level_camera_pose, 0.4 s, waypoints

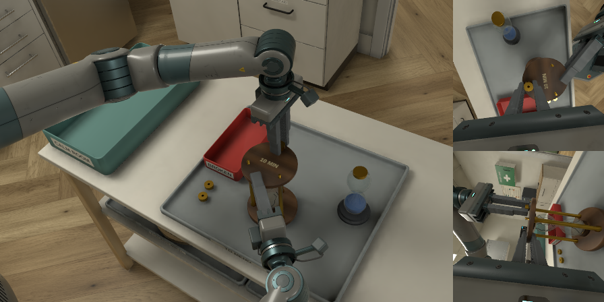R -29 832 620, -18 0 98, 0 100 0, 10. L 29 809 701, 0 100 0, -60 0 -80, 23. Base. Camera 1015, -9 76 65, 99 11 0
R493708405482500598500600500010 L507702425500600500440500420023 B500500500

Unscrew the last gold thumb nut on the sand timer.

R493708405482500598500600500000 L507702425500600500437500422035
